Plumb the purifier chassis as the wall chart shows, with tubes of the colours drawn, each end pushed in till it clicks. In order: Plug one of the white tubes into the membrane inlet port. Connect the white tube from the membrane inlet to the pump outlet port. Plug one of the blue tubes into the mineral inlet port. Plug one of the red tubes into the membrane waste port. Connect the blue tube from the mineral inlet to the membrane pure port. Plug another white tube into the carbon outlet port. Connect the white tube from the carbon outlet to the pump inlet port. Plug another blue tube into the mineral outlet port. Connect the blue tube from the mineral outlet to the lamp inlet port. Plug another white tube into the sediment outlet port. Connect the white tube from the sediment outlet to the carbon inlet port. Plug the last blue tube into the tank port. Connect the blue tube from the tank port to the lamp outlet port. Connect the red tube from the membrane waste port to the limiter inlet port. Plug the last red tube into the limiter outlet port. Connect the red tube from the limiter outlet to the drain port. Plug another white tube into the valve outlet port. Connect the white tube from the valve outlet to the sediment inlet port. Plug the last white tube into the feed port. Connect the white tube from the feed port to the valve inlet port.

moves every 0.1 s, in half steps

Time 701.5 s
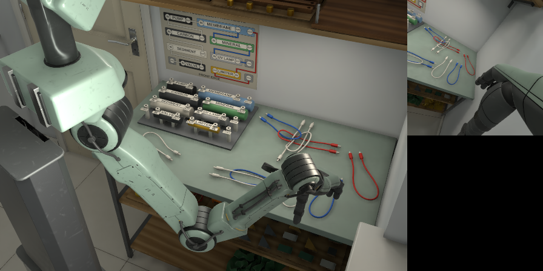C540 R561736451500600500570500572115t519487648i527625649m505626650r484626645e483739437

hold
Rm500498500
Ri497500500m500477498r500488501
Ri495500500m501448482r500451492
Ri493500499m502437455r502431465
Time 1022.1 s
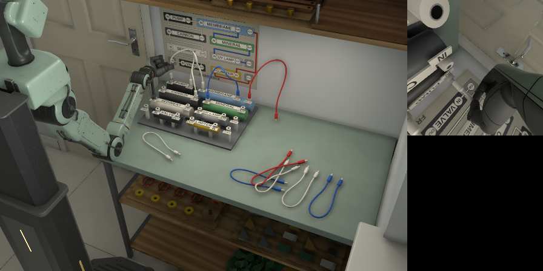C540 R453772704582507556444521580000t523546629i525562630m508554576r487552567e394781571

R509510505
R509510505
R507508504
R502510501
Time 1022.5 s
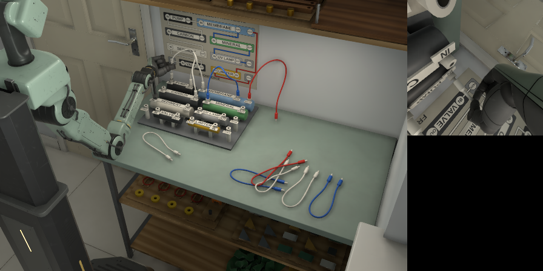C540 R454773705582507556444521580000t523546629i525562630m508554576r487552567e395780572

R496510499
R493510496
R493510496
hold
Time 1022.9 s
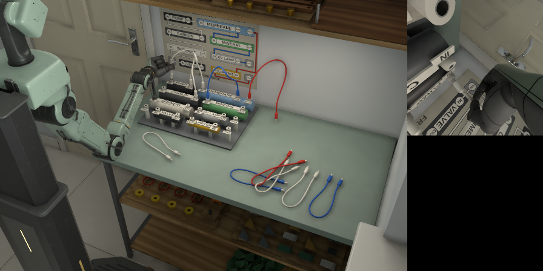C540 R453773704582507556444521580000t523546629i525562630m508554576r487552567e394781571

R500508500
R500508500
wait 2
R497506501
R494504504
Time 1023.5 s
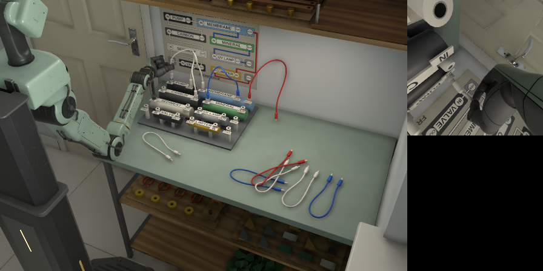C540 R453773704582507556444522580000t523546629i525562630m508554576r487552567e394781571

R493504508
R492506510
R492506510
R494508506
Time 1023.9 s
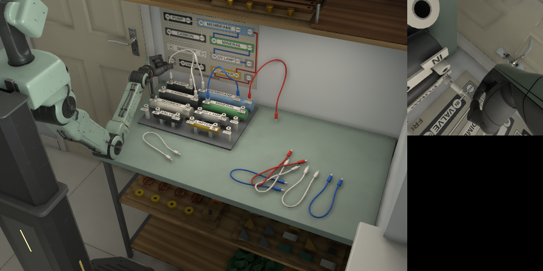C540 R451773706582507556444522580000t523546629i525562630m508554576r487552567e394780572

R495510502
R494510498
R499510497
R504510499
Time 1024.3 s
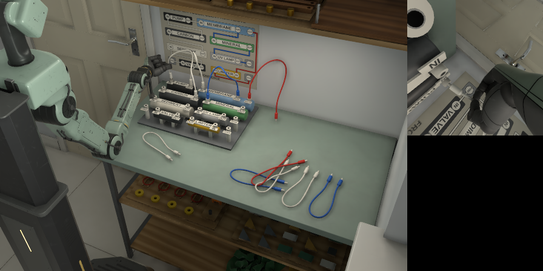C540 R450773706582507556444521580000t523546629i525562630m508554576r487552567e393780572

R506510500
R504508499
hold
hold
R503506499t502522486i504480487
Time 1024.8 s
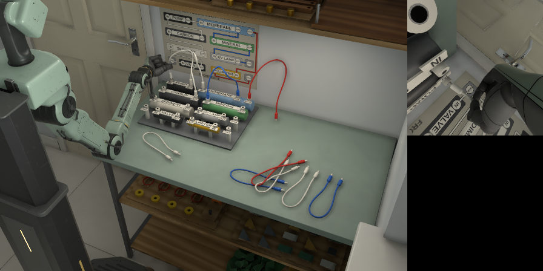C540 R451773706582507556444521580000t523546629i525562630m508554576r487552567e394780572

Rt502518489i504483490m500500499r500500499
R505506498t501515491i503487492
R505506498t500511494i502490495
R506508496500502506500t500509495i502492496
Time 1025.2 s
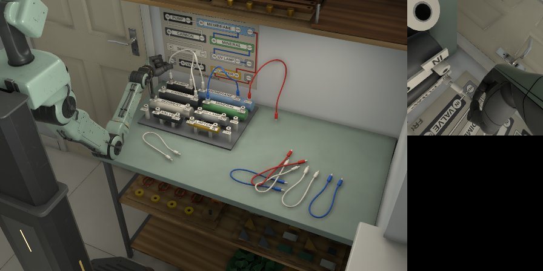C540 R451773705582508556444521580000t523545629i525563631m508554575r487552567e394780572

R506512496498502512500t500507496i501494497
R505514498499500516500
R503516499498500518500t499506497i500495497m500500501r500500501
R503518499497500522500t500506497i501495497
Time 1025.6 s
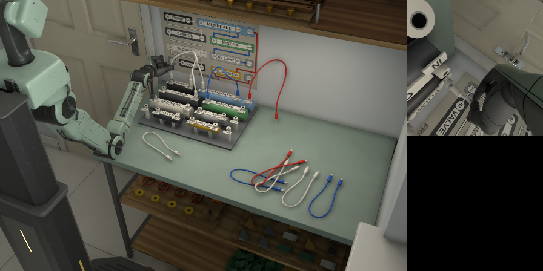C540 R452775705581517556442516580000t523544630i525564632m508554575r487552567e395780572

R505518498498502525500t500505497m500499502r500499502
R505520498498502525500i501495497m500499503r500499502
R505522498498500525500r500499502
R505520498497500520500t501505498m500500503r500499502
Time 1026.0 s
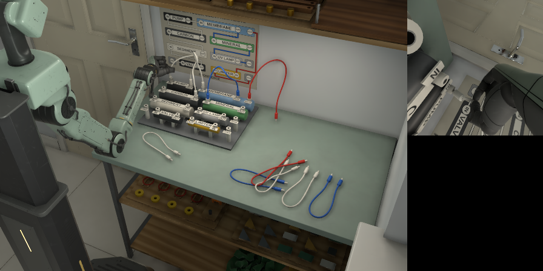C540 R452778704577532555441506580000t521545629i525565632m508553578r487551569e397779574

R503512499498500518500r500499502
R503510499499500515500i501495498m500500502r500499502
R503510499499500510500
Rm500500501r500500501
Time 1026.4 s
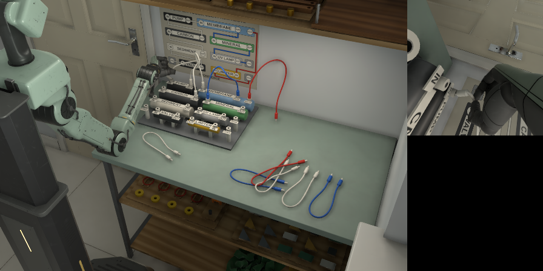C540 R453780704574540554440501580000t522545629i525565632m508553580r487550572e398778574

Rt501504498m500500501r500500501
hold
hold
R500498500503500497500t502509495i502490494m500500501r500500501
R500492500506500494500t502517491i503483489
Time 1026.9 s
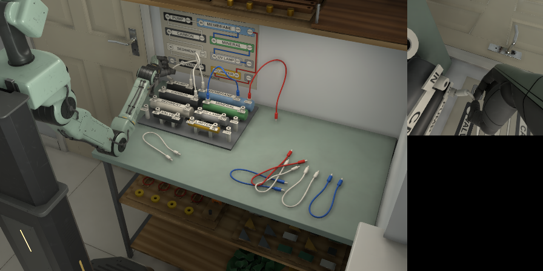C540 R453779704574538555440500580000t522545629i526564632m508553582r487550573e398778574

R498488499508500490500t504525485i505476482m500500498r500501498
R497486501508500490500m500500496r500501497
R499484502508500490500t504525484r500501497
R500488500506500489500m500501497r500501497
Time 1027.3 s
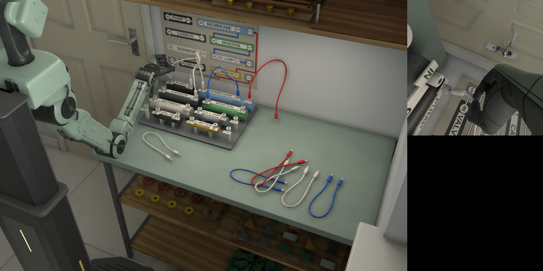C540 R453775704577530557440500580000t522545629i525564632m508553578r487551570e397779573

R500490500505500491500m500501498
R500492500504502495500
R500494500503500497500m500500499r500500499
R499496502503500497500
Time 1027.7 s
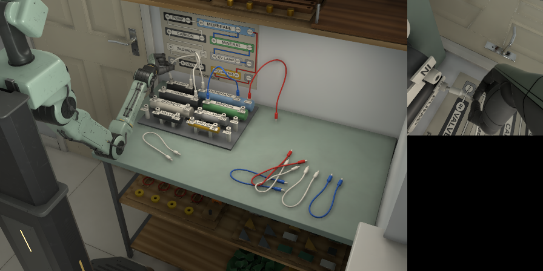C540 R453773704578525557441501580000t522546629i525564632m508554576r487552568e396780572

hold
hold
R500502500
hold
